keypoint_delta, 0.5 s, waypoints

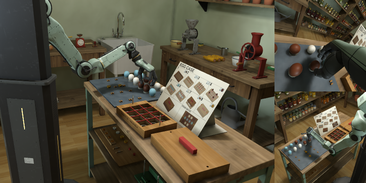R 85 590 1660, 0 100 0, 97 0 -23, 46, tips 19 24 148, 31 88 150, 8 89 150, -14 48 80. Base. Camera 674, 1 37 93, 100 -4 0

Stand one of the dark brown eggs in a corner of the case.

R499524500508499499492499502t500507500i500495499m500496499r500500499 B500500500
